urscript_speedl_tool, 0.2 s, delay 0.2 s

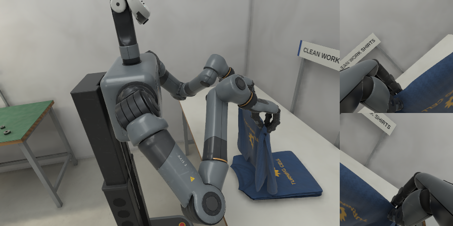R 299 449 612, 17 99 2, 98 -17 4, 2, tips 18 34 124, 24 53 126, 6 52 124, -13 48 121. L 295 448 815, 17 98 0, -98 17 -3, 5, tips 13 -32 124, 24 -53 126, 6 -54 125, -13 -50 122. Base. Camera 1655, -5 51 86, 99 11 0

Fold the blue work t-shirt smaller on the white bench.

speedl(in_tool([0.000, 0.000, 0.000, 0.00, 0.00, 0.00]), a=5) # right
rq_move(255) # right
set_thumb([0.000, 0.000, 0.000]) # right
set_index([0.000, 0.000, 0.000]) # right
set_middle([0.000, 0.000, 0.000]) # right
set_ring([0.000, 0.000, 0.000]) # right
speedl(in_tool([0.000, 0.000, 0.000, 0.00, 0.00, 0.00]), a=5) # left
rq_move(255) # left
set_thumb([0.000, 0.000, 0.000]) # left
set_index([0.000, 0.000, 0.000]) # left
set_middle([0.000, 0.000, 0.000]) # left
set_ring([0.000, 0.000, 0.000]) # left
set_base([-0.276, 0.000, 0.00])
